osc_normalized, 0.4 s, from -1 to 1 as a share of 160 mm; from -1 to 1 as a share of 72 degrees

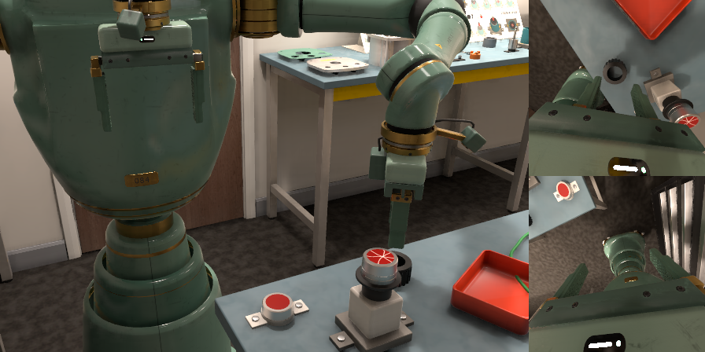R 348 20 239, 0 0 -100, 0 -100 0, 110. L 477 331 86, 0 0 -100, 87 -50 0, 54. Camera 1022 -22 453, -87 26 -42, 28 96 0

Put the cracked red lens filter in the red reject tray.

[0.000, 0.000, 0.000, 0.000, 0.000, 0.000, -1.00, 0.280, -0.231, 0.355, 0.000, 0.000, 0.000, 0.02]
